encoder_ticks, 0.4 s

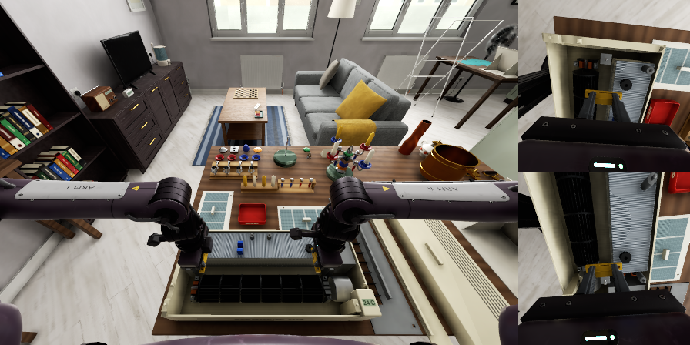R joints 95 51 -113 131 -74 -10 78, 329 -181 187, 0 0 -100, 100 0 0, 29. L joints 95 50 -113 131 -74 -9 79, 329 173 187, 0 0 -100, 100 0 0, 29. Torso joints 781. Base. Head 0 45. Camera 137 0 755, 70 0 -71, 0 -100 0
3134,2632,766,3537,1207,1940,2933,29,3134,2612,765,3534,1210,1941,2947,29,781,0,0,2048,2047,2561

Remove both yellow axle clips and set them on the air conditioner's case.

3138,2457,772,3360,1240,2004,2935,0,3138,2455,770,3359,1241,2003,2934,0,781,0,0,2048,2048,2561
